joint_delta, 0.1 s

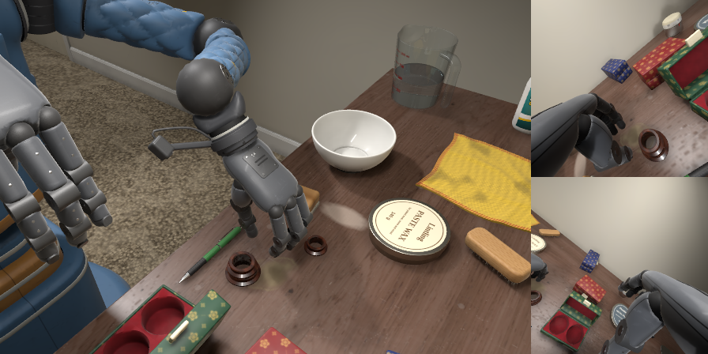R joints 123 17 -78 91 73 -97 71, 596 -29 287, 0 0 -100, 100 0 0, 96, tips 17 -13 122, 29 106 124, 6 107 125, -18 107 121. L joints 79 41 -61 104 44 -83 53, 646 203 59, 0 0 -100, -100 1 0, 30, tips 17 -24 124, 26 -70 124, 6 -70 124, -15 -70 121. Torso joints 197. Camera 921 -139 539, -48 60 -64, 79 61 -2

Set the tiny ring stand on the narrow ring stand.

L492523512454515545448513t500507500i500494500m500493500r499493500
